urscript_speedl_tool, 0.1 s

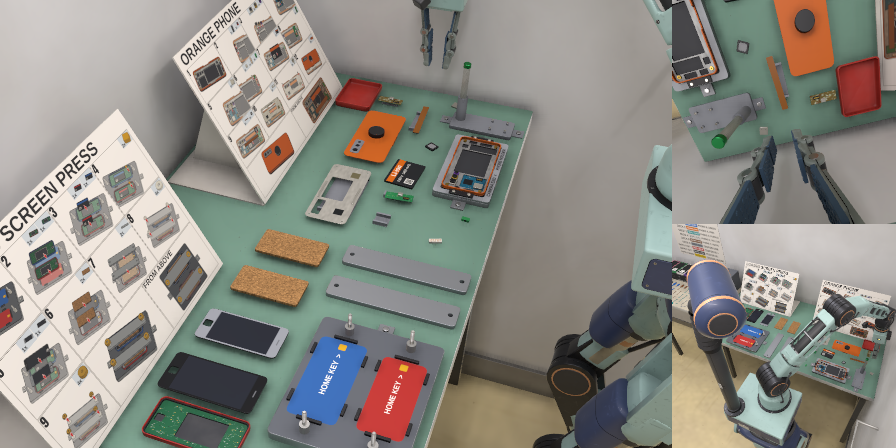R 217 812 1485, 5 99 10, -95 1 32, 25. Base. Camera 933, 1 64 76, 100 -2 0

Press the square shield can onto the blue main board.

speedl(in_tool([-0.037, -0.125, 0.150, 0.05, -0.03, 0.59]), a=5)
rq_move(209)
set_base([0.000, 0.000, 0.00])
